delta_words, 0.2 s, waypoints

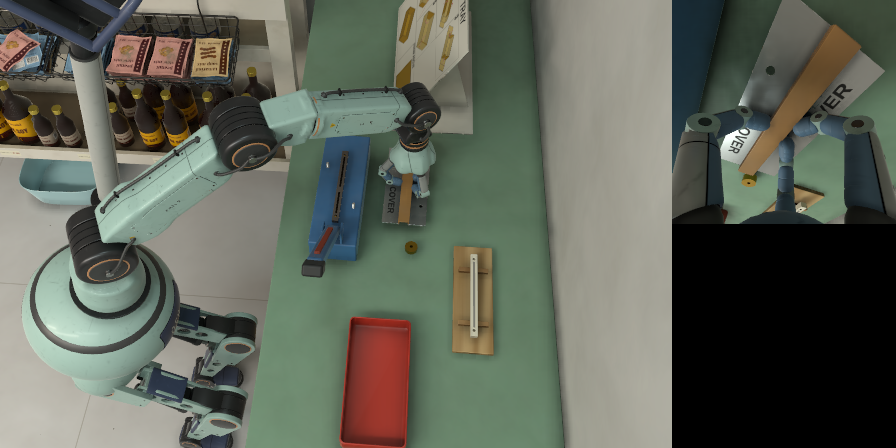R 117 1306 931, 0 100 -1, 99 0 -12, 24, tips 0 -24 132, 14 11 130, -13 11 130. Base. Camera 1334, -3 84 54, 100 4 0

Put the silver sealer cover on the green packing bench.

R down 7 tipaway 0 close 14t500507497i497495497m501494497 B500500500
